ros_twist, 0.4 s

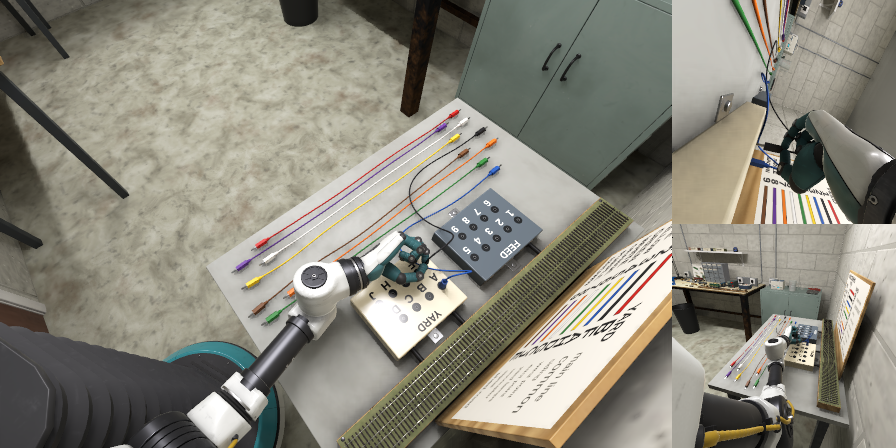R 569 -495 82, 21 -94 -26, 97 17 16, 0, tips 16 40 106, 19 55 109, 7 45 63, -10 43 56, -22 42 51. Base. Camera 292 -471 694, 40 25 -88, 45 -89 -5

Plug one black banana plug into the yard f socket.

twist: {linear: {x: -0.007, y: 0.004, z: -0.002}, angular: {x: 0.00, y: 0.00, z: 0.00}}
gripper: {position: 0.000}
thumb: {thumb_x: 0.000, thumb_y: 0.000, thumb_z: 0.000}
index: {index_x: 0.000, index_y: 0.000, index_z: 0.000}
middle: {middle_x: 0.000, middle_y: 0.000, middle_z: 0.000}
ring: {ring_x: 0.000, ring_y: 0.000, ring_z: 0.000}
little: {little_x: 0.000, little_y: 0.000, little_z: 0.000}
cmd_vel: {linear: {x: 0.000, y: 0.000}, angular: {z: 0.000}}
